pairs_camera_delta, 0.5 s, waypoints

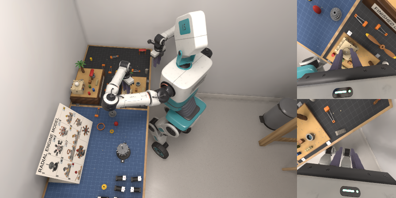R 67 -288 1586, -4 52 85, 68 -61 41, 34. L -165 -63 1449, -5 58 81, -68 -61 40, 30. Base. Camera 1314, 4 -52 -85

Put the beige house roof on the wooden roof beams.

L: position x=-2 y=+3 z=+4 rotation rx=+0.0 ry=-0.1 rz=-0.1 grip=-8
